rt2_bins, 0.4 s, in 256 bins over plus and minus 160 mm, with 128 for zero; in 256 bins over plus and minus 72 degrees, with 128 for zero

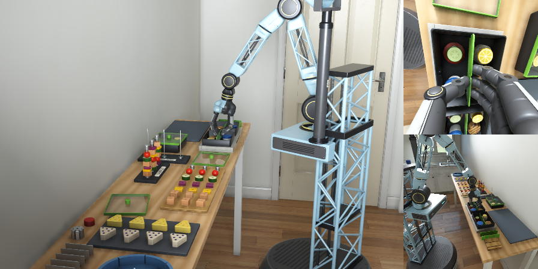R 507 200 956, 16 10 -98, 86 47 19, 0, tips 0 -12 175, 30 9 177, 0 8 178, -30 8 177. Base. Camera -1099 2315 1688, 61 -75 -27, -77 -63 0

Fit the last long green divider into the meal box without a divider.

0 128 128 128 128 128 128 248 128 117 132 128 136 130 128 135 130 128 135 130 128 128 128
